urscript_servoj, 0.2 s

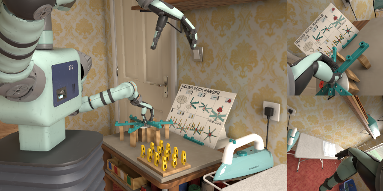R joints 121 69 -78 107 -119 103 -147, 453 -147 538, 0 0 -100, 100 0 0, 81, tips 13 -10 103, 18 89 104, 3 90 105. L joints -27 31 34 125 55 -90 57, 248 533 129, 4 -4 -100, -74 -68 0, 9, tips 13 -29 104, 18 -50 105, 4 -51 105. Torso joints 335. Base. Camera 534 -905 567, -20 96 -20, 98 20 -3
servoj([2.1034, 1.2023, -1.3547, 1.8632, -2.0794, 1.7930, -2.5611]) # right
rq_move(0) # right
set_thumb([0.013, -0.010, 0.103]) # right
set_index([0.018, 0.089, 0.104]) # right
set_middle([0.003, 0.090, 0.105]) # right
servoj([-0.4714, 0.5418, 0.5905, 2.1852, 0.9659, -1.5639, 0.9932]) # left
rq_move(227) # left
set_thumb([0.013, -0.029, 0.104]) # left
set_index([0.018, -0.050, 0.105]) # left
set_middle([0.004, -0.051, 0.105]) # left
set_torso([0.335])
set_base([0.000, 0.000, 0.0000])

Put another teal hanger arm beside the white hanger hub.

servoj([2.1033, 1.2031, -1.3546, 1.8638, -2.0793, 1.7930, -2.5611]) # right
servoj([-0.4840, 0.4994, 0.5713, 2.2050, 0.8605, -1.4960, 0.9573]) # left
rq_move(255) # left
set_thumb([0.015, -0.044, 0.098]) # left
set_index([0.017, -0.039, 0.101]) # left
set_middle([0.004, -0.045, 0.103]) # left
